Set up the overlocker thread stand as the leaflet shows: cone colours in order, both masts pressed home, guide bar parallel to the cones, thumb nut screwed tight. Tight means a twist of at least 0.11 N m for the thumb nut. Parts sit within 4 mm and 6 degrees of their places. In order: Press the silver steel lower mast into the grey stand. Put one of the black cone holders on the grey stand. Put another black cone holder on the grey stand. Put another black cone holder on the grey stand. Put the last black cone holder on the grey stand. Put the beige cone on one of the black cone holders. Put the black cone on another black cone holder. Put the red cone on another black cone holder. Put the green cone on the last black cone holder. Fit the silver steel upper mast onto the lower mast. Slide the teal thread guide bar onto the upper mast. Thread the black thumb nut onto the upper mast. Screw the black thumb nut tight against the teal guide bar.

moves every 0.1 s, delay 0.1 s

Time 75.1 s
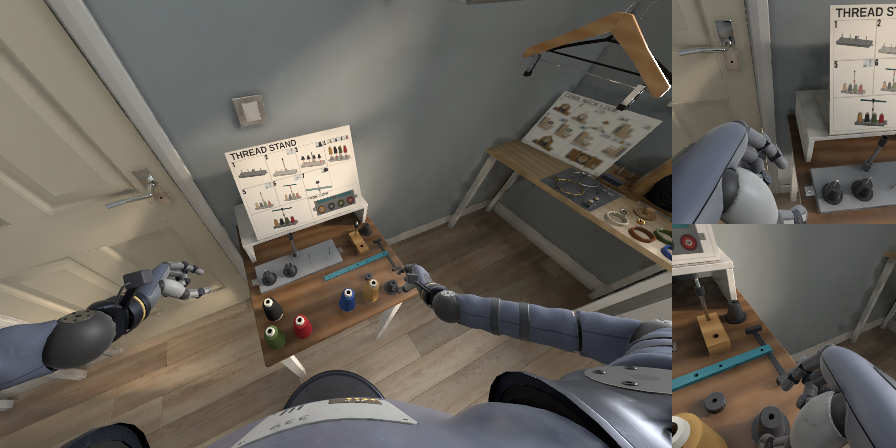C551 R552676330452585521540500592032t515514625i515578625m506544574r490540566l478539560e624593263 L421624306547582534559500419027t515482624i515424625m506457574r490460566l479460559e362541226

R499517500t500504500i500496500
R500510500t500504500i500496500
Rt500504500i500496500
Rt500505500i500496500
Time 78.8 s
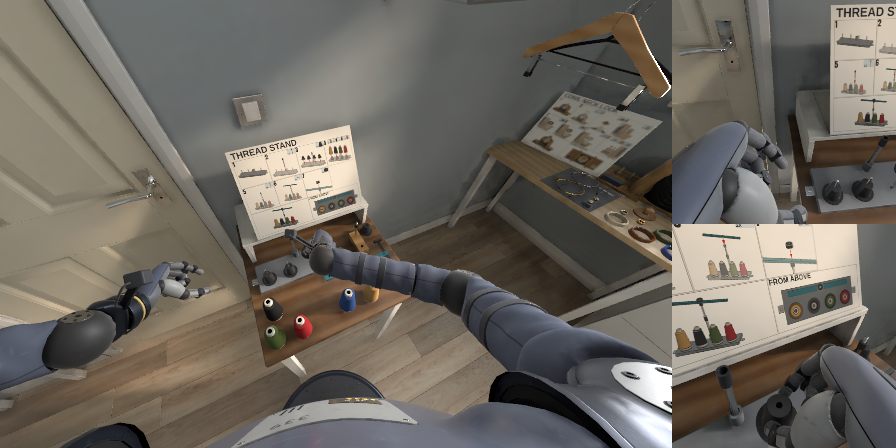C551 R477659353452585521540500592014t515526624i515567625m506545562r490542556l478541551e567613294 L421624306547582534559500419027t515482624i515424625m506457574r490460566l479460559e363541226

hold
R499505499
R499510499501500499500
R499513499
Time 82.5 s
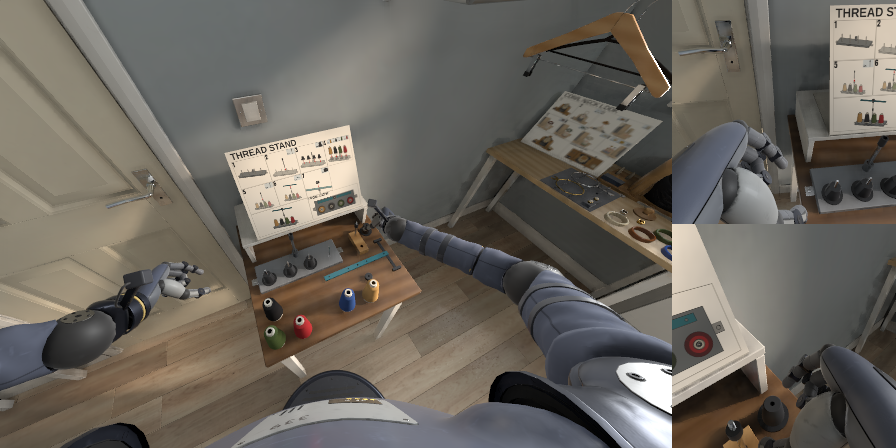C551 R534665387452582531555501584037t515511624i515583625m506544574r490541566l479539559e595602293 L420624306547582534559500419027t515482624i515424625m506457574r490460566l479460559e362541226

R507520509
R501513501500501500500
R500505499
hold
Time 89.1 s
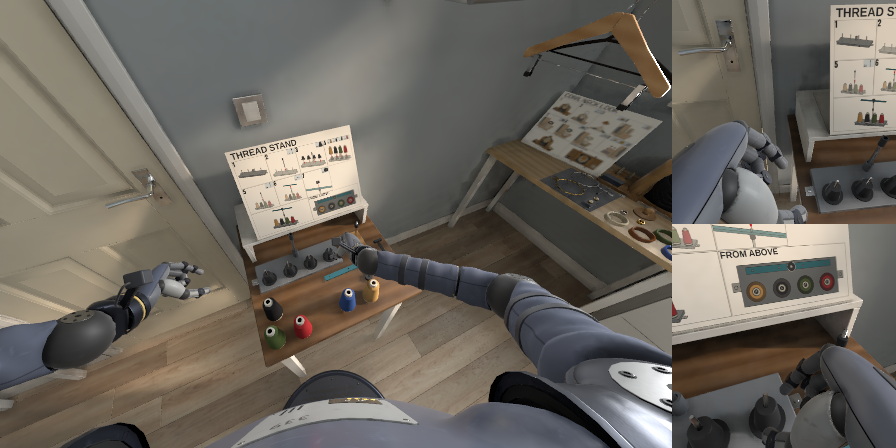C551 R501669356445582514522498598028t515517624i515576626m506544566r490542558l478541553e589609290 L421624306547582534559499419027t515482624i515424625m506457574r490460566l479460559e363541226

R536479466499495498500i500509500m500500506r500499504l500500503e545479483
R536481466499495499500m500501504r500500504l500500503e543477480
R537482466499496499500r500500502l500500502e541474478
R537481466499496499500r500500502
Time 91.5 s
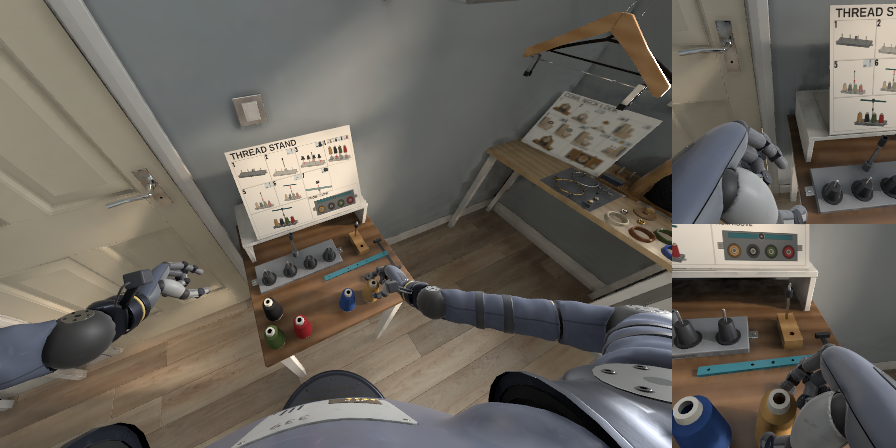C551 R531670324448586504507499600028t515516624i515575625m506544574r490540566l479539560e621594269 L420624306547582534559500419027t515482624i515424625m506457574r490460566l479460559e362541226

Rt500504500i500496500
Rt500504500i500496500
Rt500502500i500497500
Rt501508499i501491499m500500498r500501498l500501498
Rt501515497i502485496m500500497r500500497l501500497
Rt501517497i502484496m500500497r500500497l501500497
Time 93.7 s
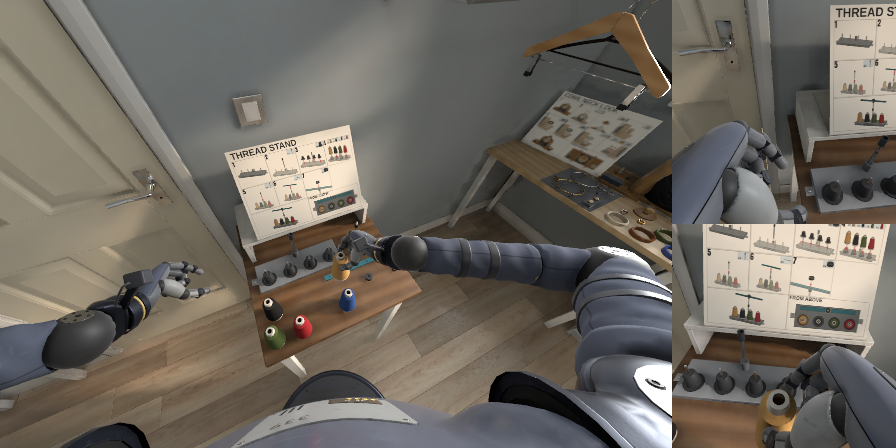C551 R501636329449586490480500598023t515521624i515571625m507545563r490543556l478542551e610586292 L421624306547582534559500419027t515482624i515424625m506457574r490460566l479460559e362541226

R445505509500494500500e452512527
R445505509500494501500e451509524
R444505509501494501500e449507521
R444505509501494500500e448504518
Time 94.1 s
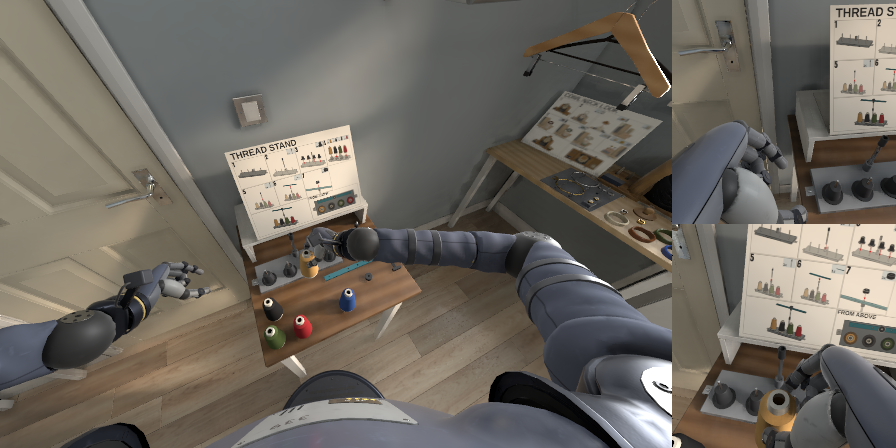C551 R477638332450585485470500596023t515521624i515571625m507545563r490543556l478542551e589592304 L421624306547582534559500419027t515482624i515424625m506457574r490460566l479460559e362541226

R444505509501493500500e447502515
R445507509500493500500e447499512
R447509509500493500500e448497509
R460513507500495500500
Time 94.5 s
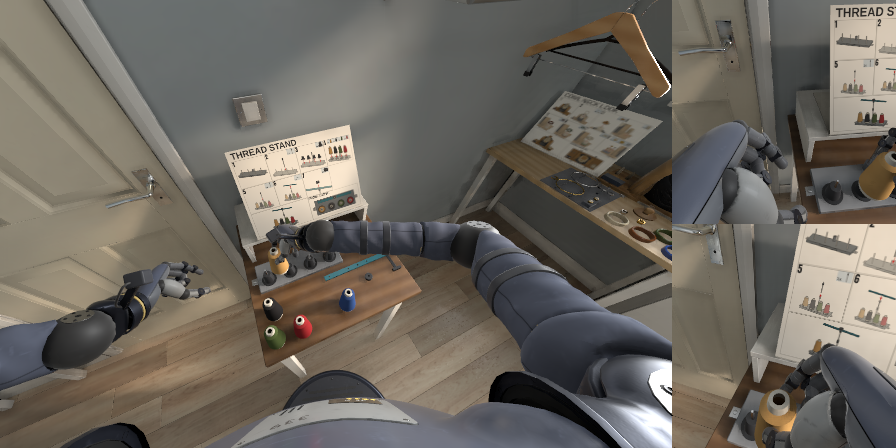C551 R453641336452586480461500592023t515521624i515571625m507545563r490543556l478542551e566592311 L421624306547582534559500419027t515482624i515424625m506457574r490460566l479460559e362541226

R476515504501497501500
R491510502
hold
hold
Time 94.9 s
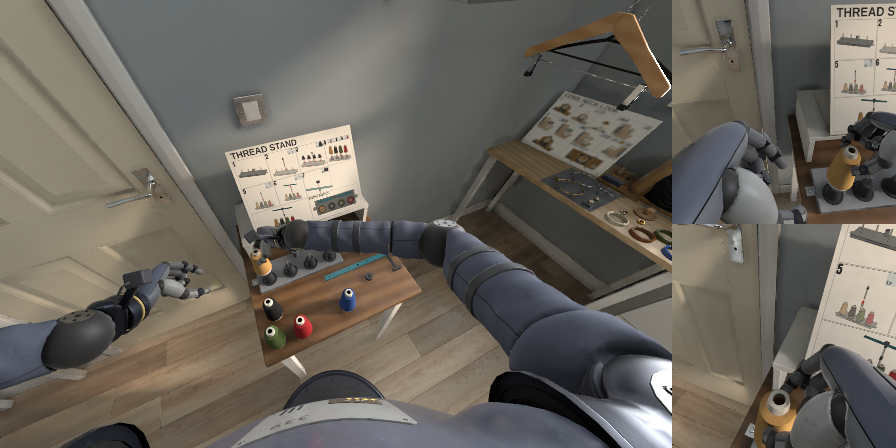C551 R441646337453585477455499589023t515521624i515571625m507545563r490543556l478542551e554593311 L421624306547582534559499419027t515482624i515424625m506457574r490460566l479460559e363541226

hold
R500512500
R500523500
R501528499
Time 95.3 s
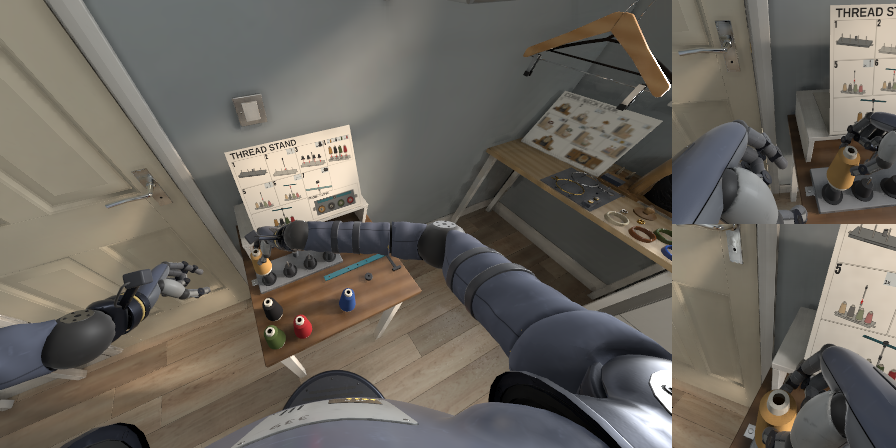C551 R441648338453585478456499590023t515521624i515571625m507545563r490543556l478542551e553594311 L421624306547582534559500419027t515482624i515424625m506457574r490460566l479460559e362541226

R501528500
R501527499e493509493
R500523499
R500517500
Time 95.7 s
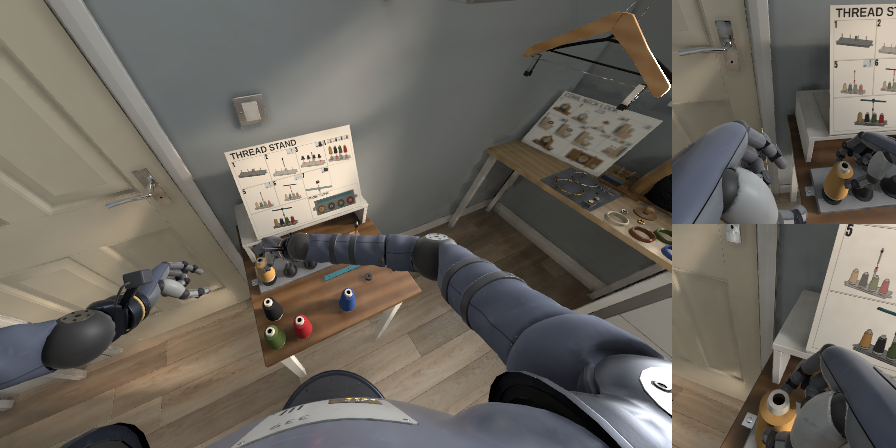C551 R441659337453585477456499590023t515521624i515571625m507545563r490543556l478542551e551599307 L420624306547582534559500419027t515482624i515424625m506457574r490460566l479460559e362541226

R501512500
R501505500
hold
R500501500500500499500
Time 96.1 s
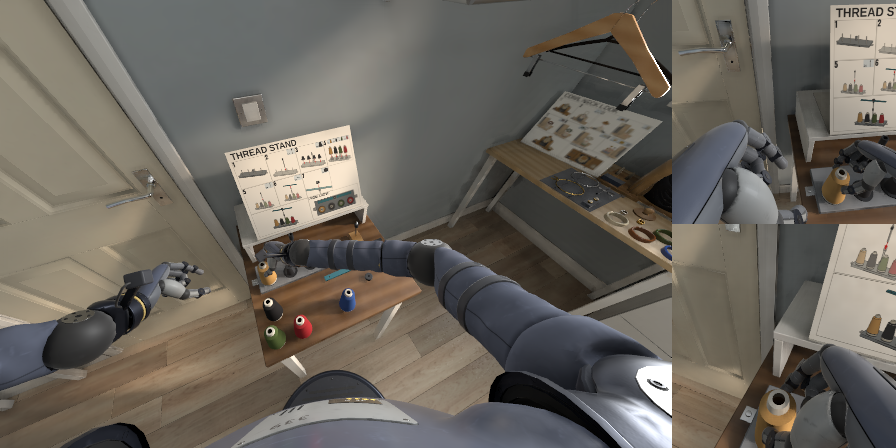C551 R441665337453585478456499590023t515521624i515571625m507545563r490543556l478542551e549601306 L421624306547582534559500419027t515482624i515424625m506457574r490460566l479460559e362541226

hold
hold
Rt500513498i502487497
R501500500t500504499i501495499
R500499500t500499500i500501500
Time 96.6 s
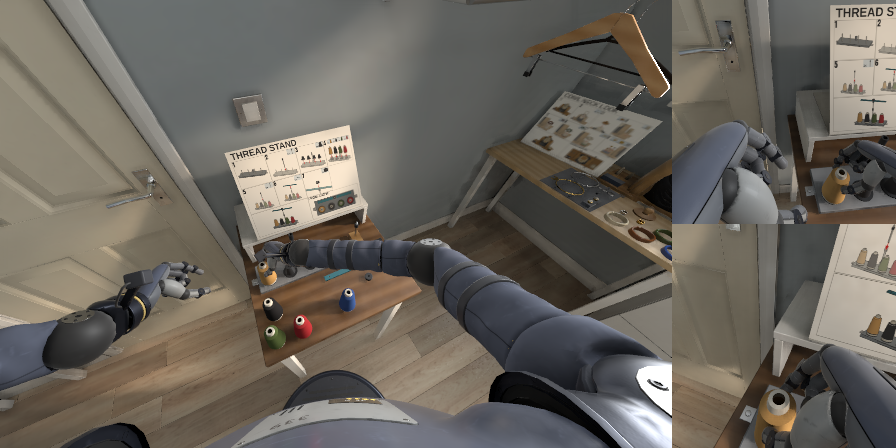C551 R441665338453586478456499590023t515521624i515571625m507545563r490543556l478542551e549601306 L421624306547582534559500419027t515482624i515424625m506457574r490460566l479460559e362541226

R500496500t500498500i500502500
R501486499500501501500t500497500i499503500
R503475496500503501500t500496500i500504500
R508470484499505502500t500489500i500512500m500499505r500498504l501498502
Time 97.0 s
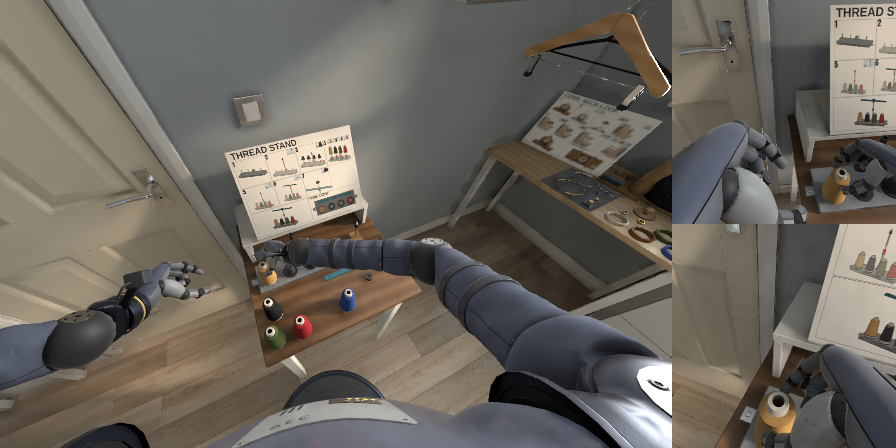C551 R441663337453586478456499590026t515518624i515573625m507545563r490543556l478542551e551601306 L421624306547582534559499419027t515482624i515424625m506457574r490460566l479460559e363541226

R514472471498507502500t500488500i500514500m500498507r500499504l500499503e527508495
R520484461498507502500i500511500m500498507r500498507l501498506e529515487
R522496455499506502500m500500506r500500504e528521480
R522506455499506503500m500500505r500500503l500500503e525525474
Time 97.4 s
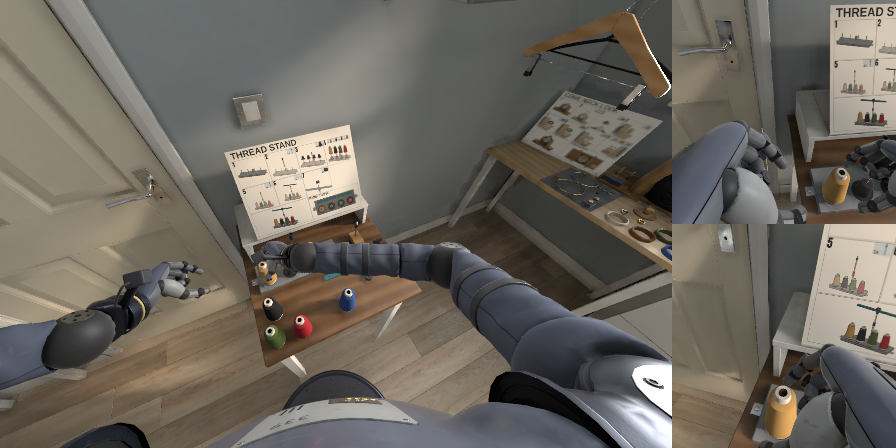C551 R447652327449584481464500593044t515506624i515587625m507543569r490541560l478540555e561604304 L421624306547582534559500419027t515482624i515424625m506457574r490460566l479460559e362541226

R520512459499506502500r500500502l500500502e521524473
R513517473499504501500r500500502l500500502
R506519487
R501513496r500499502
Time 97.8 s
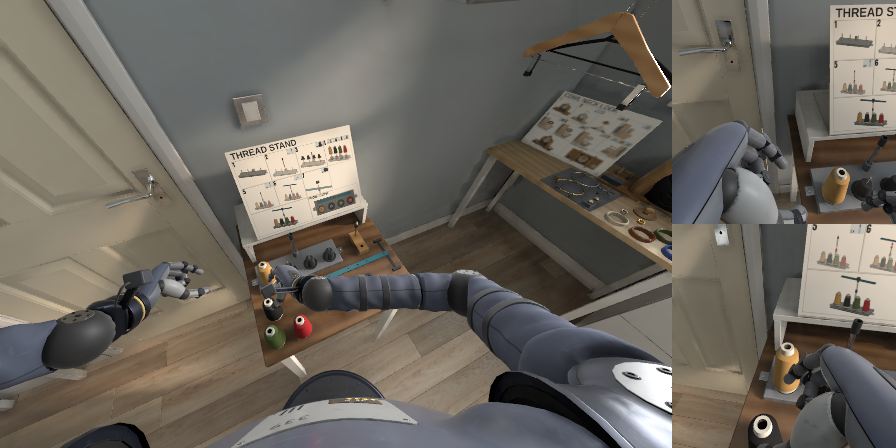C551 R455656311445582485472500596046t515505624i515589625m507543574r490541564l479539558e569613293 L420624306547582534559500419027t515482624i515424625m506457574r490460566l479460559e362541226

hold
hold
hold
R495506498t500505500i500496500
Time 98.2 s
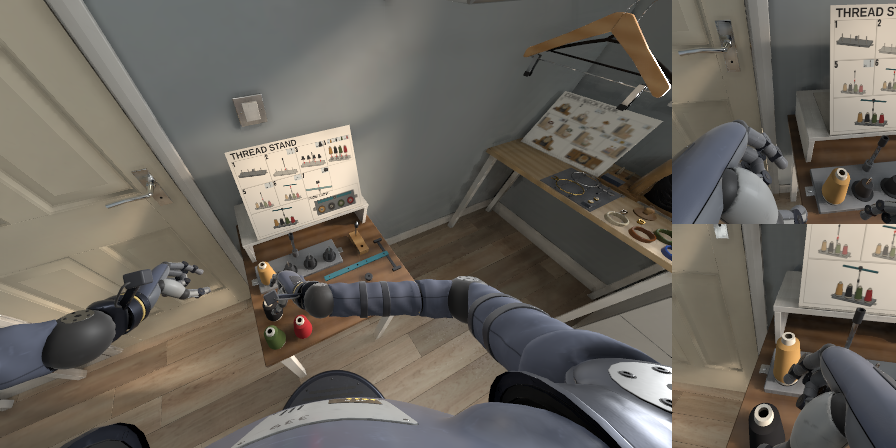C551 R455659310445582484472500596046t515505624i515589625m507543574r490540566l479539559e569615291 L421624306547582534559500419027t515482624i515424625m506457574r490460566l479460559e363541226

R489513497500500501500
R488517496t500505500i500496500
R492518498t500504500i500495500
R496518499t500504500e494504496
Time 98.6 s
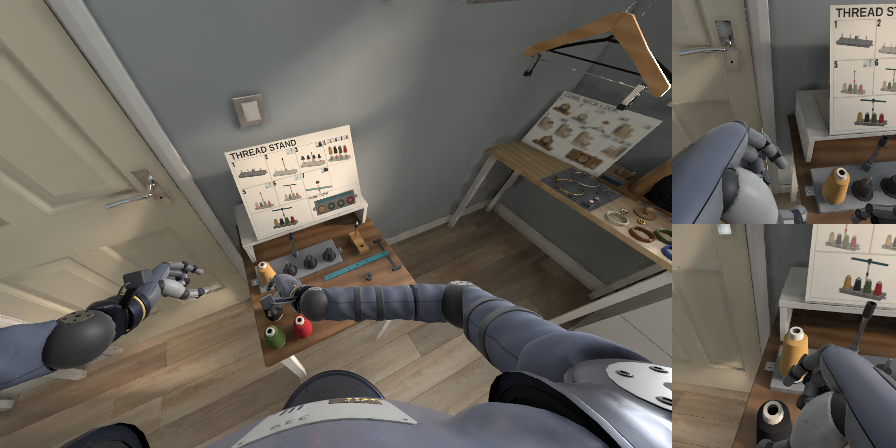C551 R452664309445582484472500596040t515509624i515585625m507543574r490540566l479539559e566617289 L421624306547582534559500419027t515482624i515424625m506457574r490460566l479460559e362541226

R500516499t500504500i500495500
R501509500t500504500i500495500
Rt500504500i500495500
Ri500495500
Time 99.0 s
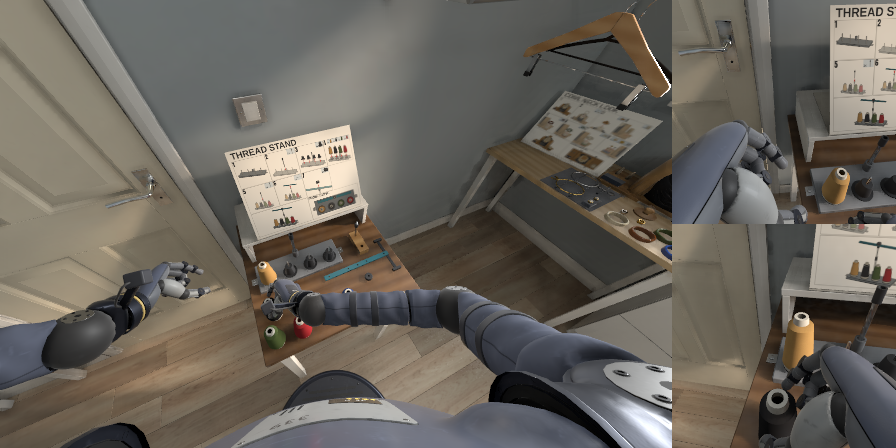C551 R451670309445582484472500596033t515514624i515579626m507543574r490540566l479539559e564619288 L420624306547582534559500419027t515482624i515424625m506457574r490460566l479460559e362541226

Rt500504500i500495500
R500500500t500504500i500494500
Rt500504500i500494500
Rt500504500i500494500
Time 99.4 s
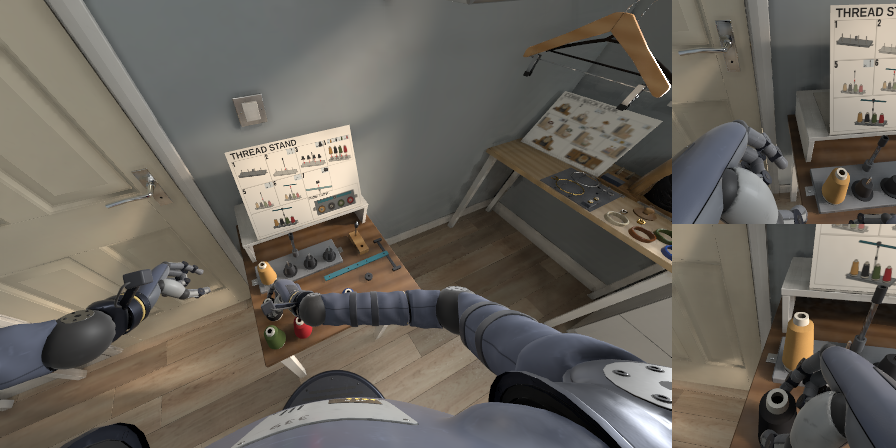C551 R451670309445582484472500596025t515518624i515573626m507543574r490540566l479539559e564619288 L421624306547582534559500419027t515482624i515424625m506457574r490460566l479460559e363541226

Rt500502500i500497499
Rt500509499i501491498m500500498r500500498l500500499
Rt501515497i502485496m500500497r500500497l500500497
Rt501518496i502483496m500500497l501500497
Rt501518496i502482495m500500497r500500497
R500498500m500500497r500500497l501501498
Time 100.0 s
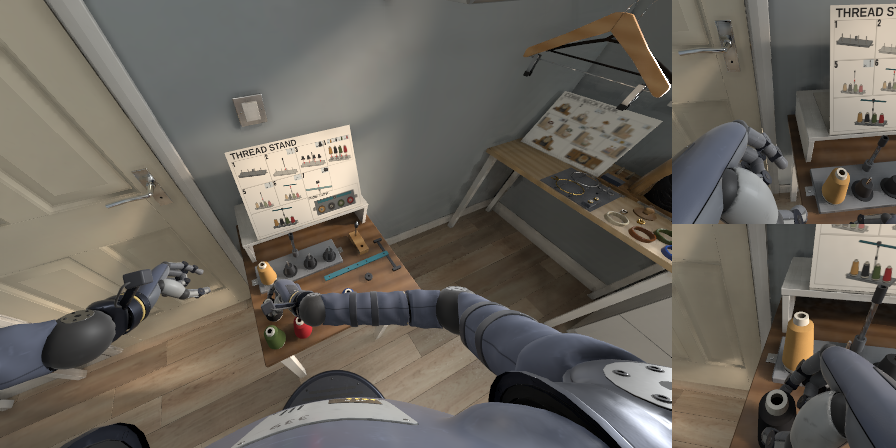C551 R451670309445582484472500596021t515520624i515570625m507543571r490540563l479540557e564619288 L421624306547582534559500419027t515482624i515424625m506457574r490460566l479460559e362541226

R502487500499502500500m500500497l500500498
R506473502500505500500m500500497r500500497l500500498
R516463506500509500500m500500497l500500498e514495504
R525461511500512500500m500500497r500501497l500501498e519493504
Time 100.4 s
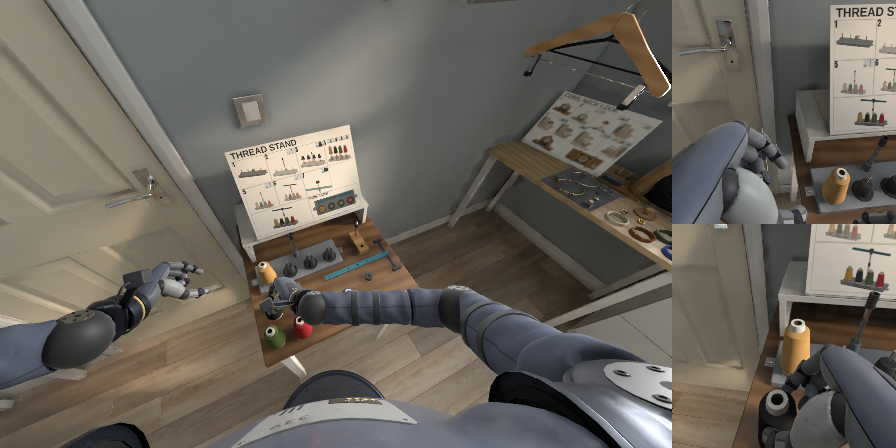C551 R452665309444582486475500597021t515520624i514570625m507544568r490540560l479540554e566618288 L421624306547582534559499419027t515482624i515424625m506457574r490460566l479460559e363541226

R523463524500514500500e513492507
R516469537500514500500m500501498l500501498e502491510
R507474546500515500500m500501498r499501498e492491513
R500479549500515500500e484491514
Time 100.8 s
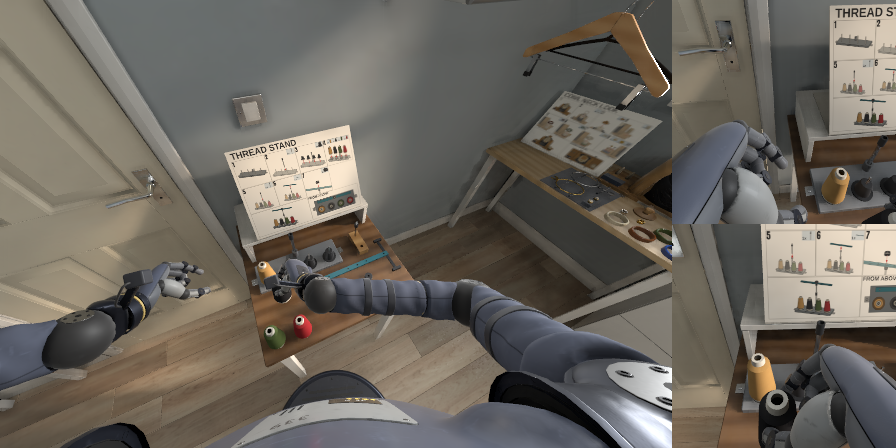C551 R460650319442582497494500600021t515521624i514570625m507544565r490541558l479541552e570615291 L420624306547582534559500419027t515482624i515424625m506457574r490460566l479460559e362541226

R497484549500515499500e478493513
R496491546500515499500r500502499e476494510
R497504533500512500500e481499503
R499514518501508500500e488503498
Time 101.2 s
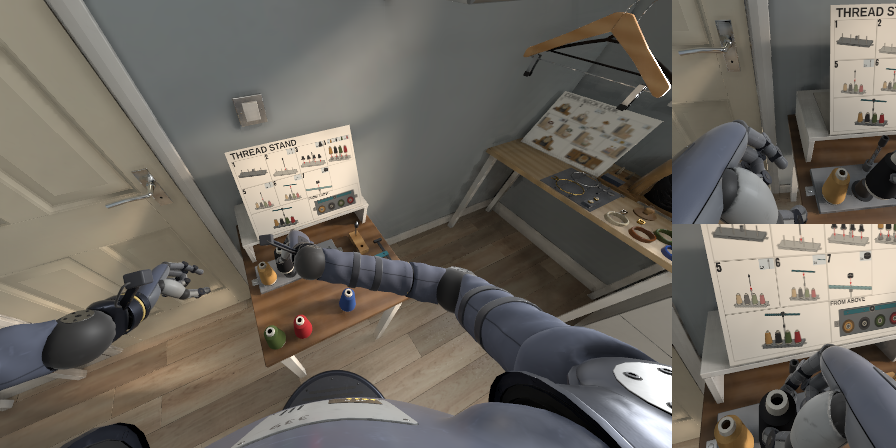C551 R460643340444582509516501599022t515521624i514570625m507545563r490542556l478541551e562612296 L421624306547582534559500419027t515482624i515424625m506457574r490460566l479460559e363541226

R500513506501504500500
hold
hold
hold
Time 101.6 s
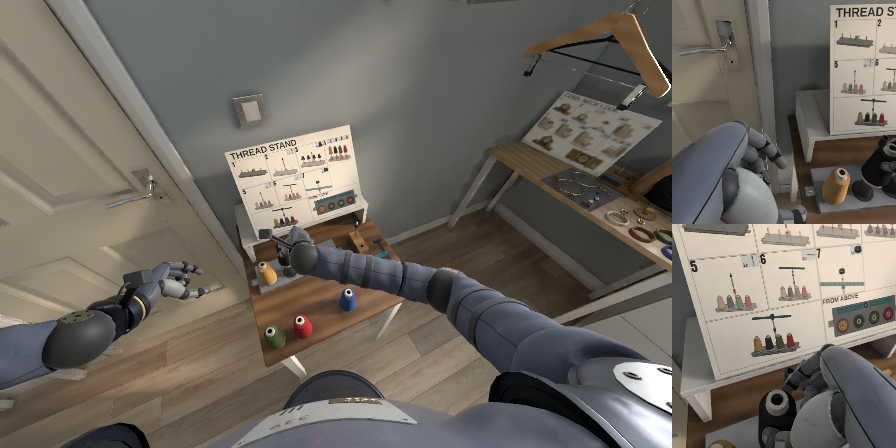C551 R459647345444582514524500597022t515521624i514570625m507545563r490543556l478541551e559613295 L421624306547582534559500419027t515482624i515424625m506457574r490460566l479460559e362541226

R501511500
R500522500
R500527499500500501500
R500527499
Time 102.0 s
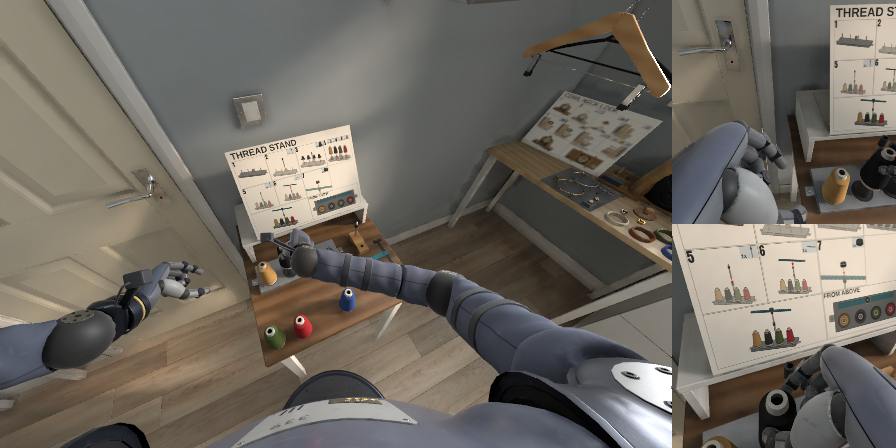C551 R459652345444582514524500597022t515521624i514570625m507545563r490543556l478541551e559614294 L421624306547582534559500419027t515482624i515424625m506457574r490460566l479460559e362541226

R501526500e498505494
R500522500e497503496
R500516500e497502497
R500511499
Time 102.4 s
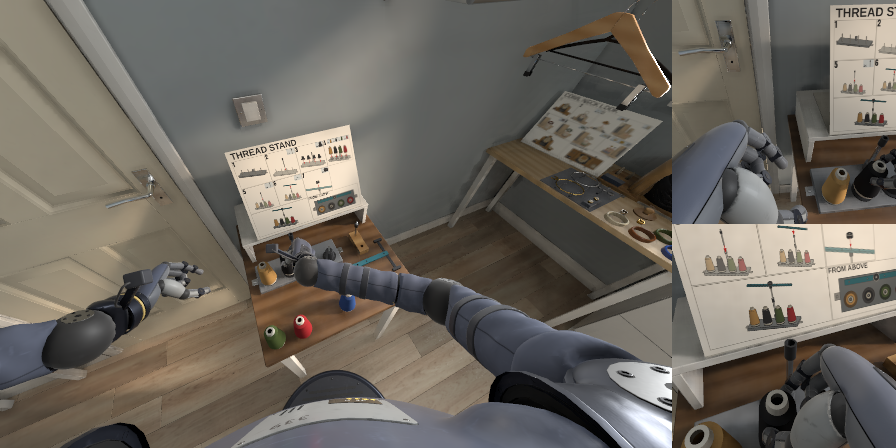C551 R459663345443581514524500597022t515521624i514570625m507545563r490543556l478541551e558617291 L421624306547582534559500419027t515482624i515424625m506457574r490460566l479460559e362541226

R501505500
hold
R501501500
hold
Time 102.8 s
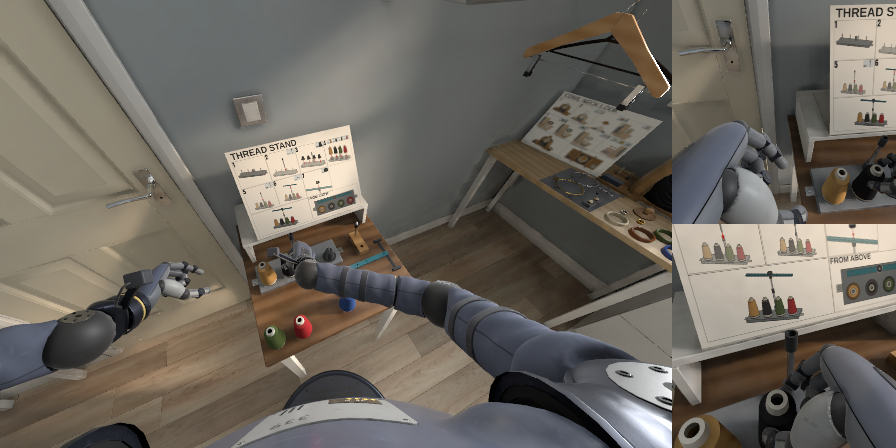C551 R459666345443581514524500597022t515520624i514570625m507545563r490543556l478541551e557617290 L420624306547582534559500419027t515482624i515424625m506457574r490460566l479460559e362541226

Rt501513497i503486497
Rt500505499i501495499
R500499500t500499500i500501500
R500498500t500498500i499502500
R500495500t500497500i500503500
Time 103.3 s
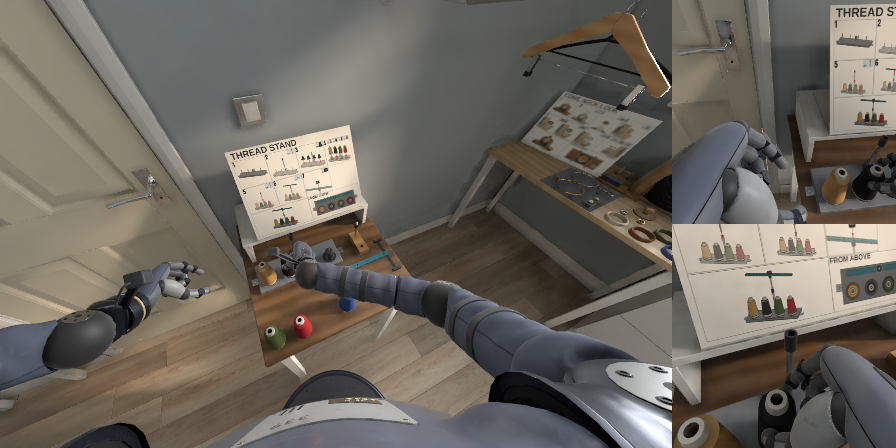C551 R459665345444581514524500597024t515519624i515571625m507545563r490543556l478541551e557617290 L421624306547582534559500419027t515482624i515424625m506457574r490460566l479460559e362541226

R500486499500498500500t500496500i500504500
R502476496500495499500t500489500i500513500m500499505r500498504l500500503
R507470485501490499500t500488500i500515500m500500506r500499504l500499503e522490510
R512470472500487499500m500500506r500498507l501498506e531490508
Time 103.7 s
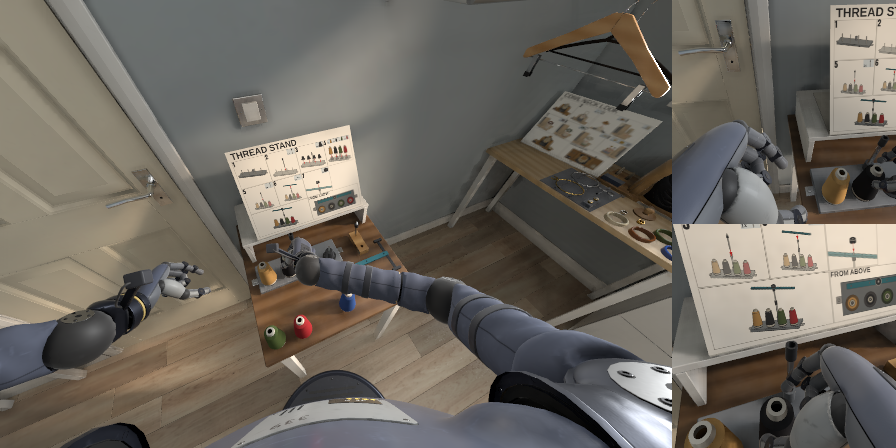C551 R460658344444582511519500598036t515511624i514580625m507544566r490542558l478541553e560616292 L421624306547582534559500419027t515482624i515424625m506457574r490460566l479460559e363541226

R517481462500486498500m499500506e535494501
R519492456500486498500m499499505r500500504l500500503e534497495
R520500453500487499500r500500502l500500502e533499490
R520502453499488499500m500500502r500500502l500500502e532499488
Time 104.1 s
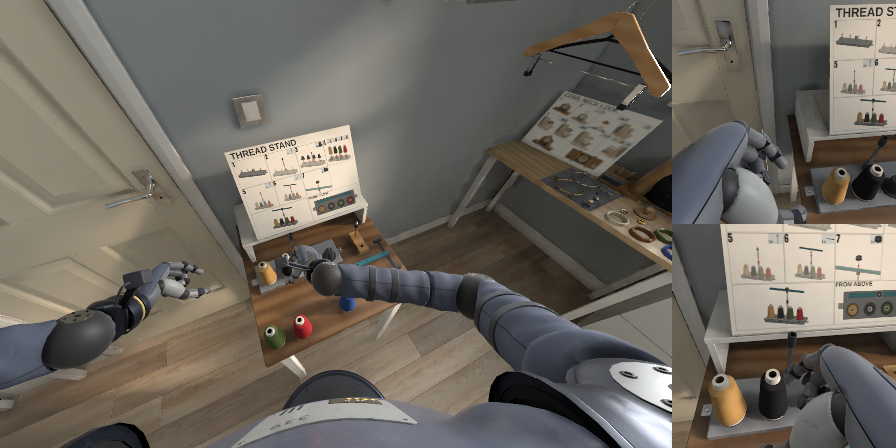C551 R467651327444583500499499600046t515505624i515588625m506543573r490541564l478540558e573613292 L420624306547582534559500419027t515482624i515424625m506457574r490460566l479460559e362541226

R520504453499488499500e530498487
R519505454500488499500e528497487
R519507456500488499500r500500501
R517510461499488499500
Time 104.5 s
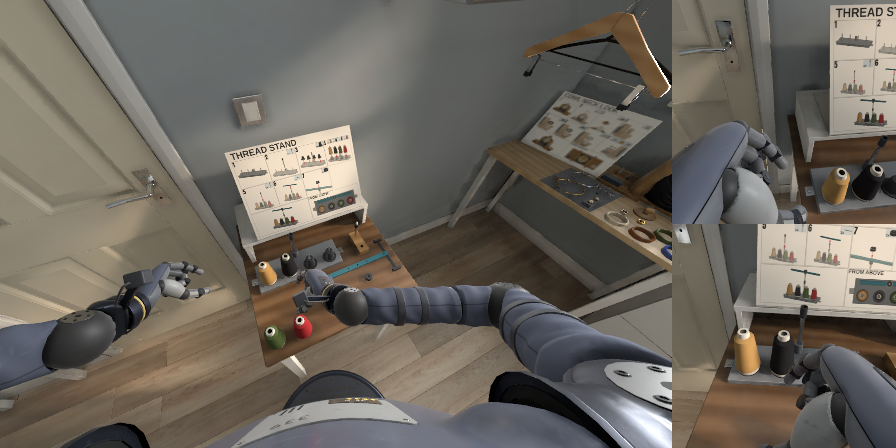C551 R476653307447584491482499598047t515505624i515588625m506544574r490541565l478539559e586613287 L421624306547582534559500419027t515482624i515424625m506457574r490460566l479460559e362541226

R511514474499492499500
R505517489500496499500
R501512497
R500505500
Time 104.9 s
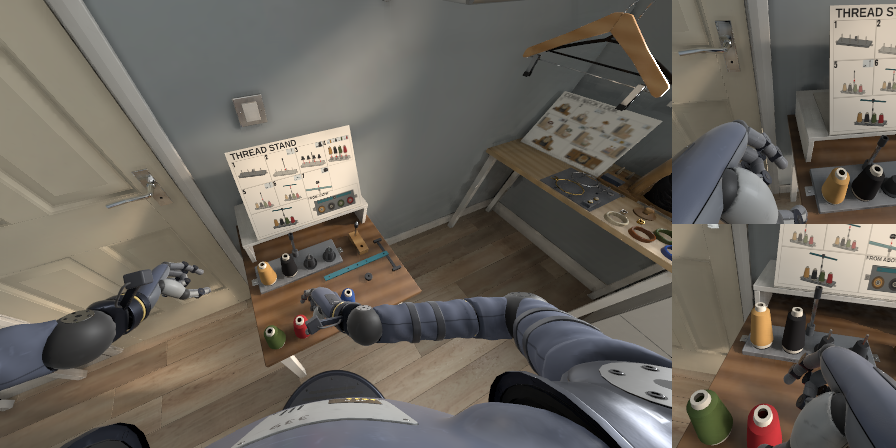C551 R480659297449585485472500596047t515505624i515588625m506544574r490541566l478539559e592613282 L420624306547582534559500419027t515482624i515424625m506457574r490460566l479460559e362541226

hold
hold
R494505498t500505500i500496500
R489512497i500495500e488507500
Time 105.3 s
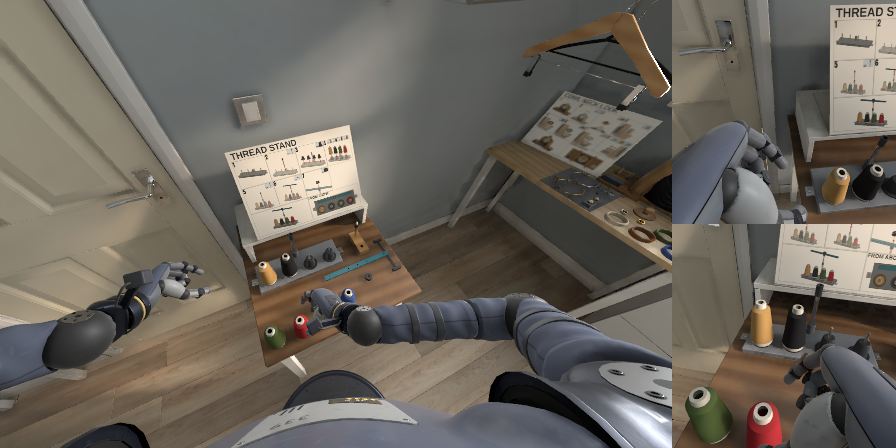C551 R480660297449585485472500596046t515505624i515588625m506544574r490541566l478539559e592613282 L420624306547582534559500419027t515482624i515424625m506457574r490460566l479460559e362541226

R488517497t500505500i500495500e488508499
R492519498500500501500t500505500i500495500e491507496
R496518498i500495500
R500516499t500504500i500495500
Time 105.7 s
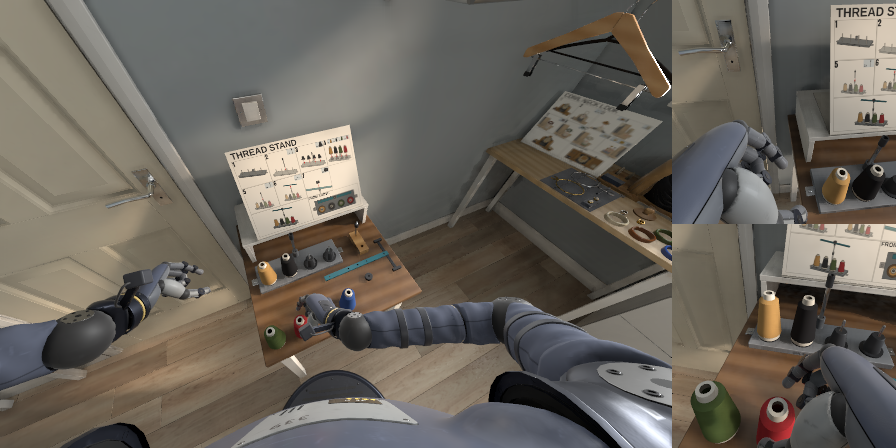C551 R476667296448584485472500596037t515511624i515582625m506544574r490541566l479539559e588616281 L421624306547582534559499419027t515482624i515424625m506457574r490460566l479460559e363541226

R500509500t500504500i500495500
R500503500i500495500
Rt500504500i500495500
Rt500504500i500495500
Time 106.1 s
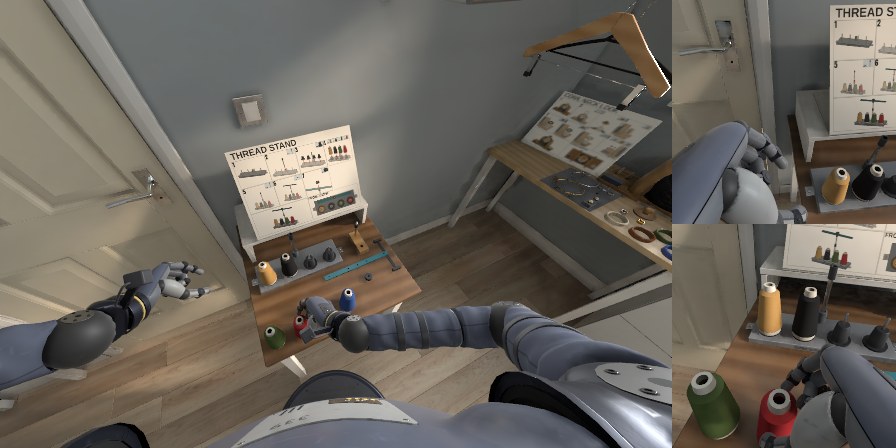C551 R475670296448584485472500596029t515515624i515576625m506544574r490541566l479539559e587617279 L420624306547582534559500419027t515482624i515424625m506457574r490460566l479460559e362541226

Rt500504500i500495500
Rt500504500i500495500
Rt500504500i500495500
Rt500503499
Rt500509499i501490498m500500498r500500498l500500498
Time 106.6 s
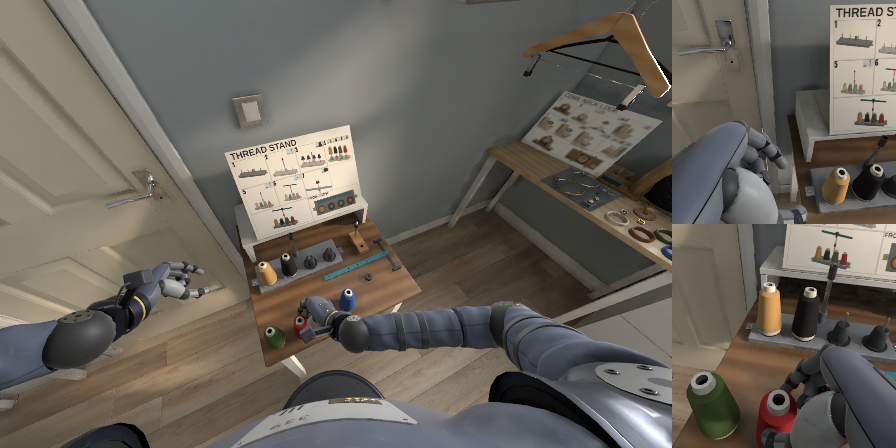C551 R475670296448584485472500596024t515519624i515572626m506543574r490541566l479539559e587617279 L420624306547582534559500419027t515482624i515424625m506457574r490460566l479460559e362541226

Rt501515497i502484496m500500497r500500497l501500497
Rt501517497i502483495m500500497
Rt502519496i503482495m500500497r500500497l501501497
R500498501m500500497r500500497
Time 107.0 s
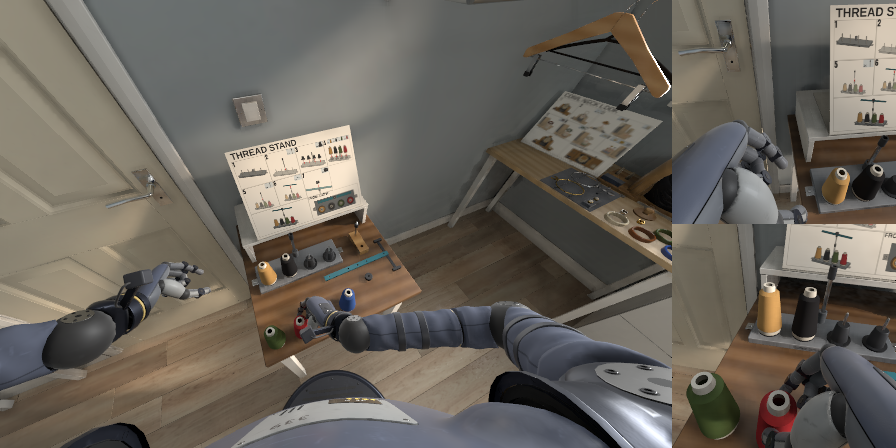C551 R475670296448584485472500596022t515520624i515570625m506544572r490541563l479539557e587617279 L421624306547582534559500419027t515482624i515424625m506457574r490460566l479460559e362541226

R501489505500501500500m500500497l500500498
R503478511500502500500m500500497r500500497l500500498
R507474524500504500500
R512475537500506500500i501483495m500500497r500501497l500501498e508483518
